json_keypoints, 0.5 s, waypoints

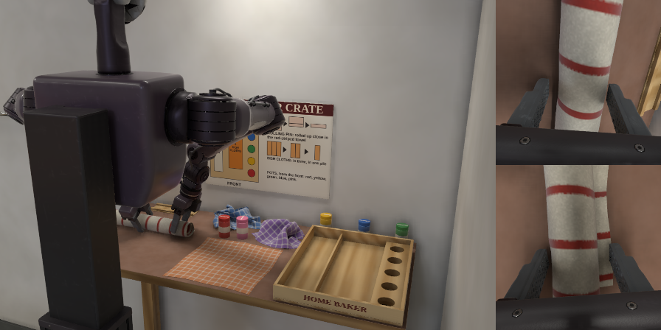R 463 95 32, 0 34 -94, 100 0 0, 63. L 450 222 32, 53 0 -85, 85 -1 53, 60. Base. Camera -828 -661 672, 89 35 -28, 37 -93 0
{"right": {"points": [462.7, 53.8, 144.6, 421.1, 95.0, 32.0, 504.2, 95.1, 32.0]}, "left": {"points": [387.1, 221.7, 133.8, 484.1, 221.3, 52.8, 416.3, 221.9, 10.8]}, "base": [0.0, 0.0, 0.000]}

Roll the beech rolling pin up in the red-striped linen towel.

{"right": {"points": [462.7, 53.8, 144.6, 421.1, 95.1, 31.9, 504.2, 95.2, 31.9]}, "left": {"points": [389.3, 220.6, 133.1, 486.3, 220.1, 52.0, 418.4, 220.7, 10.0]}}
